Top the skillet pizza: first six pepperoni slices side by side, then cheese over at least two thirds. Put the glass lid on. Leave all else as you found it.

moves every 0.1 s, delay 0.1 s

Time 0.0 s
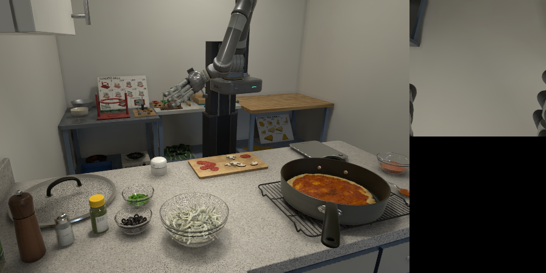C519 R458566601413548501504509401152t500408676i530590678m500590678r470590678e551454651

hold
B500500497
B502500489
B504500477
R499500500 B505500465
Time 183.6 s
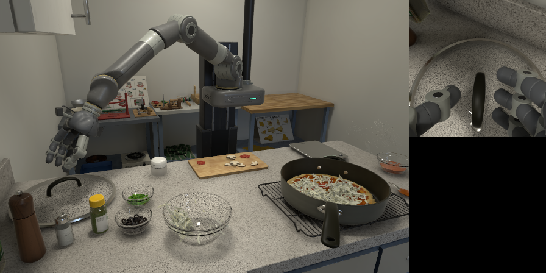C519 R387596456460579453428504569043t500466676i530532678m500532678r470532678e476494550

R497521497
R499520500
R499517500
R500510500
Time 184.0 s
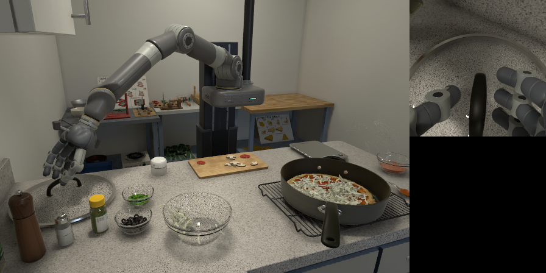C519 R385606454460579453428504569043t500466676i530532678m500532678r470532678e473503547

R501503500
hold
hold
hold
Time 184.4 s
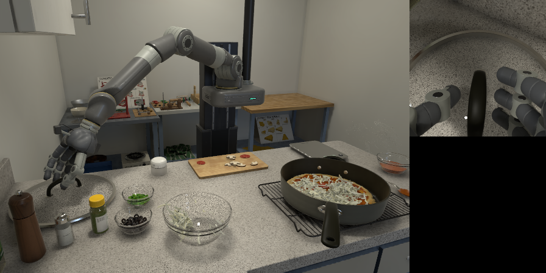C519 R385608454460579453427504569043t500466676i530532678m500532678r470532678e473504547

hold
hold
hold
Rt500502500i500498500m500498500r500498500
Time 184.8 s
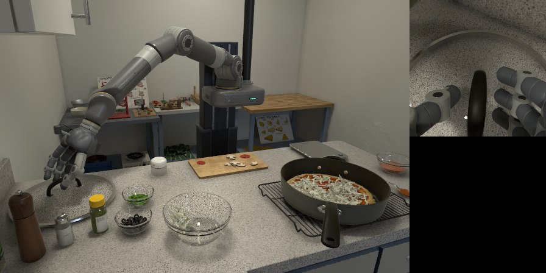C519 R385608454460579453427504569043t500466676i530532678m500532678r470532678e473503547

Rt500505500i500496500m500495500r500495500
Ri500496500
Rt500505500i500496500m500495500r500495500
Rt500505500i500496500m500495500r500495500
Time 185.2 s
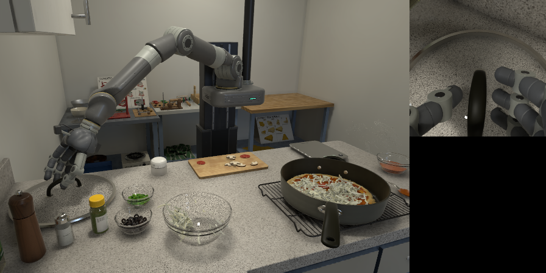C519 R385608454460579453427504569035t500469676i530529678m500528678r470529678e473503547

Rt500505500i500496500m500495500
Rt500505500i500496500m500495500r500496500
Rt500505500i500496500m500495500r500496500
Rt500505500i500496500m500495500r500496500
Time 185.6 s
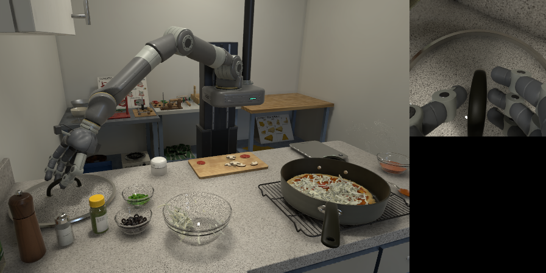C519 R385608454460579453427504569023t500475676i530524678m500522678r470524678e473503547

Rt500505500i500496500m500495500r500496500
Rt500505500i500496500m500495500r500496500
Rt500499500i500496500m500500499r500496500
Ri500496500m500501499r500496500
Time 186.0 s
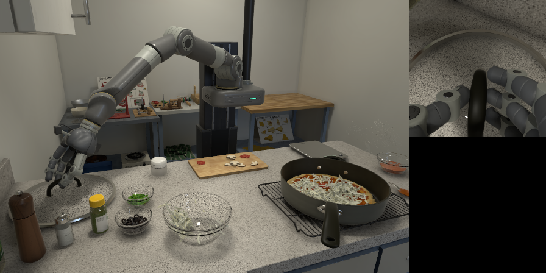C519 R385608454460579453427504569016t500479676i530520678m500519679r470520678e473504547

Ri500496500r500496500
Ri500496500r500496500
Ri500496500r500496500
Ri500496500r500496500
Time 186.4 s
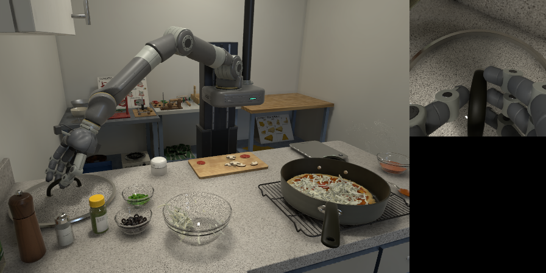C519 R385608454460579453427504569019t500477676i530515678m500520678r470516678e473504547

Ri500496500r500496500
Ri500496500r500496500
Ri500496500r500496500
Ri500496500r500496500
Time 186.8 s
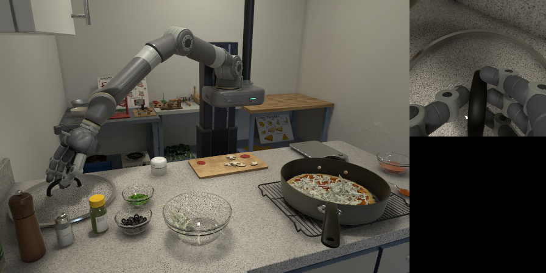C519 R385608454460579453427504569019t500477676i530510678m500520678r470511678e473504547

Rt500504499i500499500m500498500r500499500
Rt500509497i500498499m500496499r500498499
Rt500510497i500498499m500495499r500498499
R500499500t500509497i500497498m500495498r500497498
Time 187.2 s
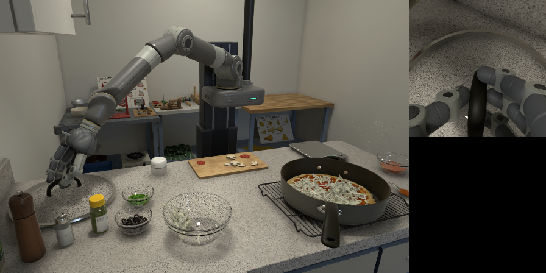C519 R385608454460579453427504569017t500479675i530508678m500519678r470508678e473504547

R499491501m500494498
R499482501t500509497i500497499m500492498r500497499
R500472500t500511496i500497499m500489497r500497499
R501465500t500512495i500496498m500487495r500495498
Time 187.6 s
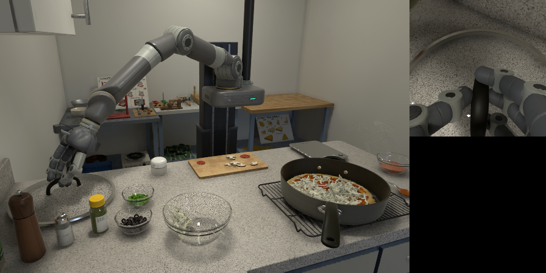C519 R385605454460579453428504569015t500482675i530504676m500521679r470507677e474500547

R501468501t500513494m500486495r500493497
R501476501t500514494i500497499m500485495r500493497
R500486501t500515494i500497500
R501493501i500498500m500484494
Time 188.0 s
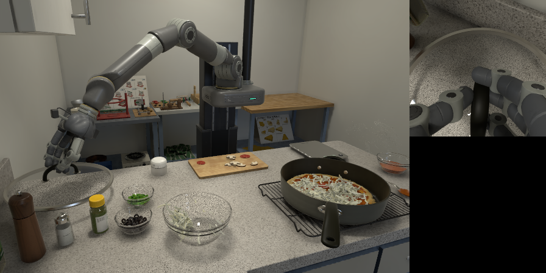C519 R385594454460579453427504569014t500483675i530501674m500521679r470505676e476496549

R501496501r500494498
hold
hold
hold
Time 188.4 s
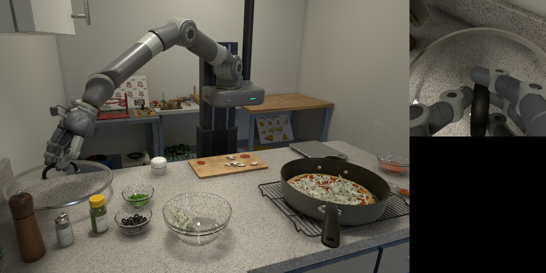C519 R385593454460579453427504569014t500484675i530499674m500521679r470505676e476495549

hold
R501496502
hold
hold
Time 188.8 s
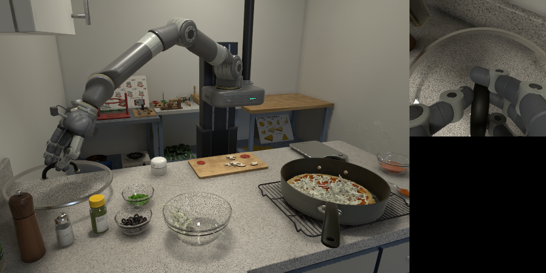C519 R385593454460579453427504569014t500484675i530499674m500521679r470505676e476495549

hold
hold
hold
hold
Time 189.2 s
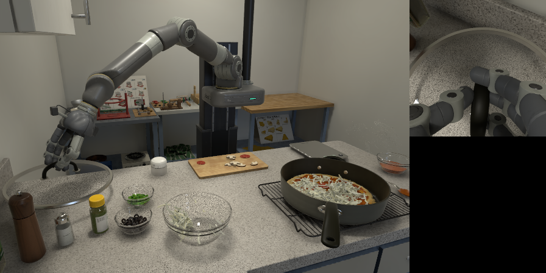C519 R385593454460579453427504569014t500484675i530499674m500521679r470505676e476495549

hold
hold
hold
hold
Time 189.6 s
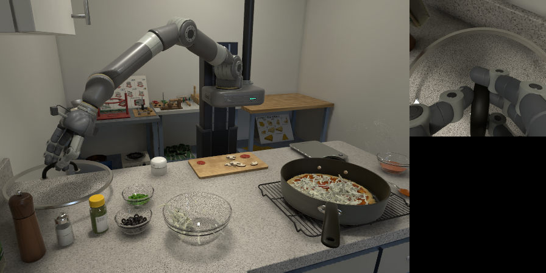C519 R385593454460579453427504569014t500484675i530499674m500521679r470505676e476495549

hold
Rt500514494m500483493r500494497
hold
hold
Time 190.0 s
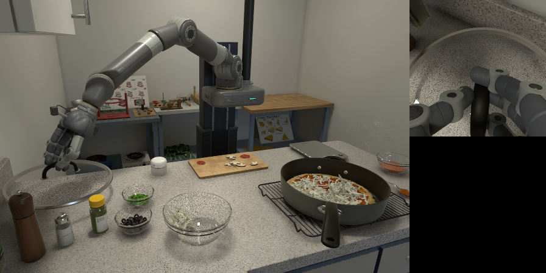C519 R385593454460579453427504569014t500483675i530499674m500521679r470504676e476495549

hold
hold
R506486501
R511475501
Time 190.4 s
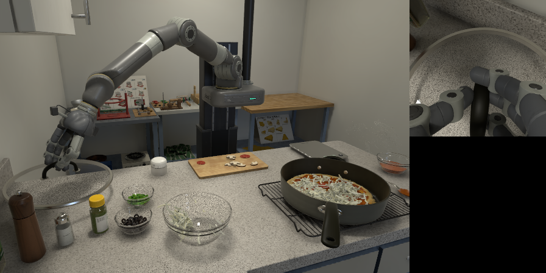C519 R385593454460579453428504569014t500483675i530499674m500521678r470504676e477493549

R517462500500499500500
R522457500
R527455500501498500500
R533458500501497500500
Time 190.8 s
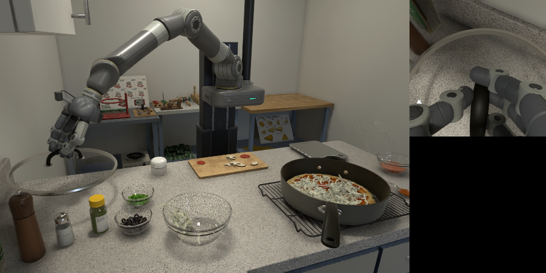C519 R393577454460579452427504568014t500483675i530499674m500521678r470504676e485481552

R541466500500497500500
R548476499500496500500e525471512
R552486499501495500500
R553492499501494500500
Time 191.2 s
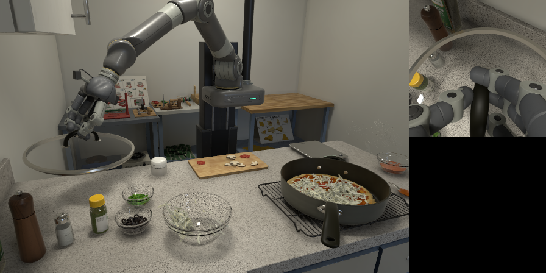C519 R412565453463578450423504563014t500483675i530499674m500521678r470504676e497468558

R553496499501493499500
R553497499500493499500
R553497499500493500500
R554497499501493500500
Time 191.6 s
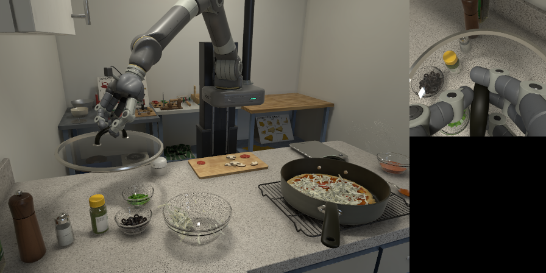C519 R435564453468578446417504555014t500483675i530499674m500521678r470504676e506460562

R553497499501493500500
R552498499500493500500
R552498500500493499500
R553497500501492499500t500513494m500482493r500495498
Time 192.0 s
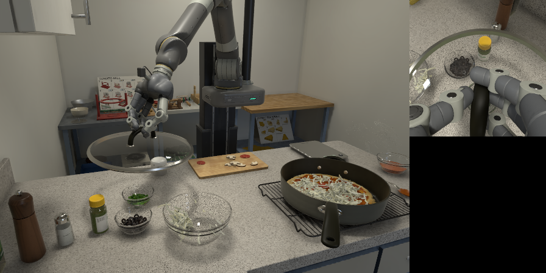C519 R456564453473578444412504547014t500483675i530499674m500521678r470504676e513456565

R553497499501492500500
R552497499500492500500
R552498499500492500500
R551497500500493500500
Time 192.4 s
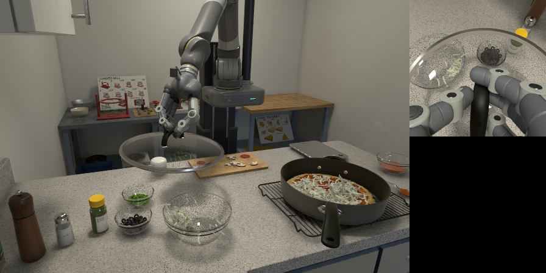C519 R483564452481578441406504535014t500483675i530499674m500521678r470504676e523452570

R552497500501493499500
R553497499501492500500
R552498499500492500500
R552498499500492500500
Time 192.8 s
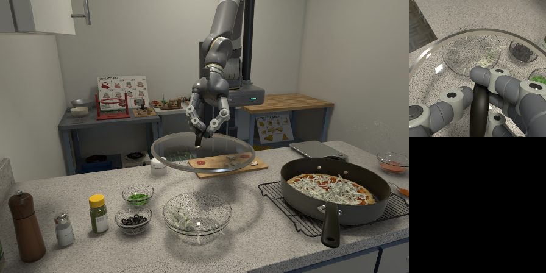C519 R506564452488579440403504524014t500483675i530499674m500521678r470504676e531451572

R552497499500492500500
R552497500500493500500
R552497500500493500500
R552497499500493500500
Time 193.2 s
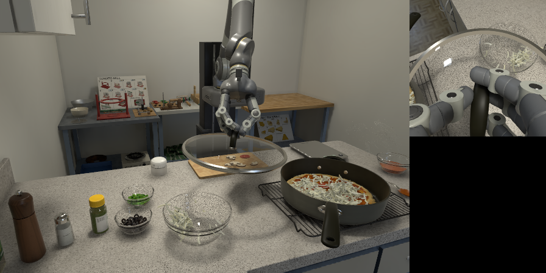C519 R527564452494579439401504514014t500483675i530499674m500521678r470504676e538451573

R551497499500493500500
R552498499501493500500e514502499
R552499499500493500500e514503498
R551499499500493499500e518505499
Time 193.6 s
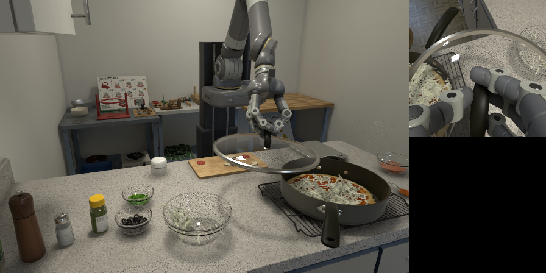C519 R553564451502579439400504502014t500483675i530499674m500521678r470504676e548452574

R552501500500493499500e520507498
R551502500500494500500e521508497
R551505500500494500500e523510496
R550508499499495500500e524511495
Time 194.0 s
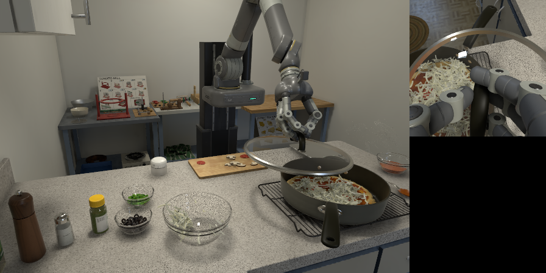C519 R574566451508579439400504493014t500483675i530499674m500521678r470504676e555454573

R546510500499496500500
R541511500500497500500
R531509500500498500500
R521506500t500513495m500481492r500496498
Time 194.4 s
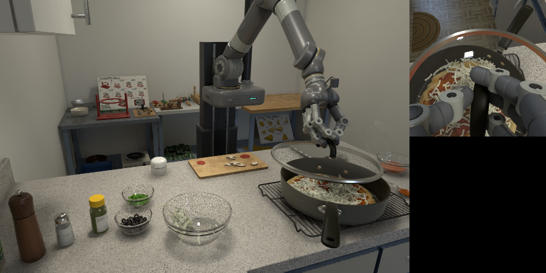C519 R595572451511579440401504487014t500483675i530499674m500521678r470504676e566460571

R509502501
hold
hold
R499496501
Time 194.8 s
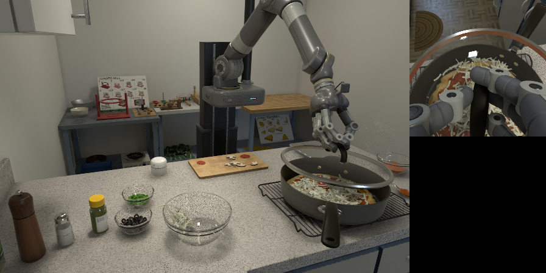C519 R601574451512579440401504486014t500483675i530499674m500520678r470503676e570463570

hold
hold
hold
hold
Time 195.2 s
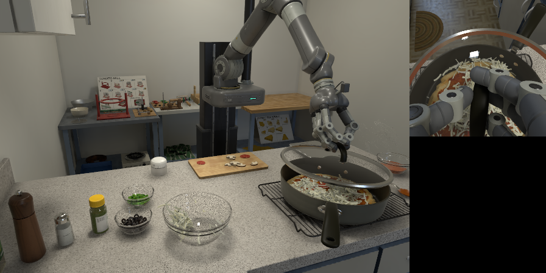C519 R601574451512579440401504486014t500483675i530499674m500520678r470503676e570463570

hold
hold
hold
hold
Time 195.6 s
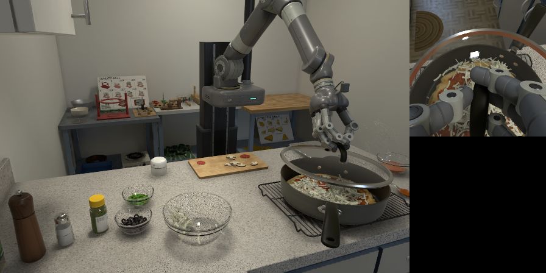C519 R601574451512579440401504486014t500483675i530499674m500520678r470503676e570462570

hold
hold
hold
hold
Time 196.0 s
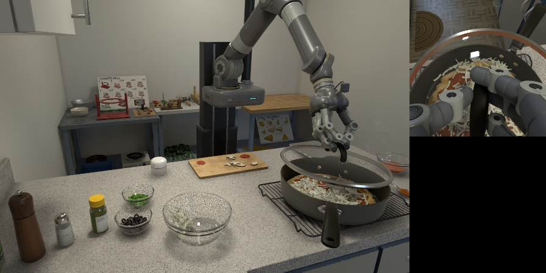C519 R601574451512579440401504486014t500483675i530499674m500520678r470503676e570462570

hold
hold
hold
hold
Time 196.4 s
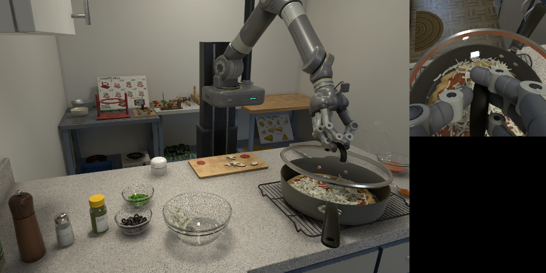C519 R601574451512579440401504486014t500483675i530499674m500520678r470503676e570462570

hold
hold
hold
hold
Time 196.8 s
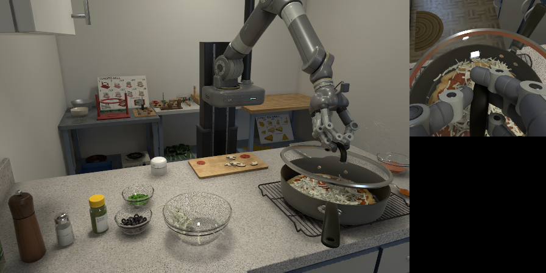C519 R601574451512579440401504486014t500483675i530499674m500520678r470503676e570462570

hold
hold
hold
hold
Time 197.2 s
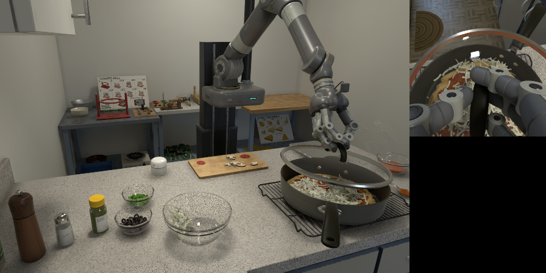C519 R601574451512579440401504486014t500483675i530499674m500520678r470503676e570462570

hold
hold
hold
hold
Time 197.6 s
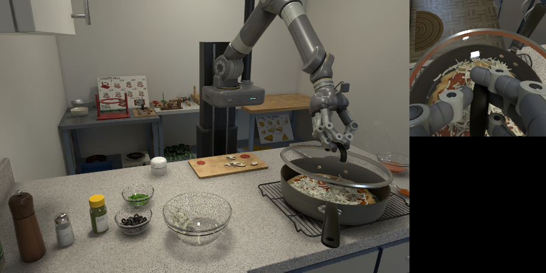C519 R601574451512579440401504486014t500483675i530499674m500520678r470503676e570462570

R500503502501500498500
R500510503502500495500
R500512503503500495500
R500508502502500495500
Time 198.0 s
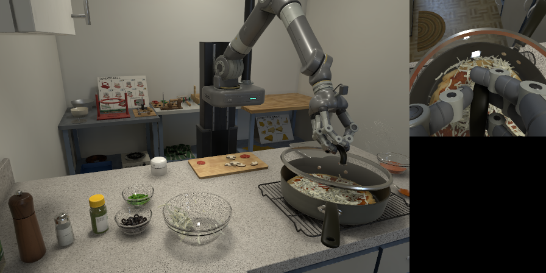C519 R601577451515579441401508486014t500483675i530499674m500520678r470503676e567463568

R501503502
hold
hold
R499497501501500500500
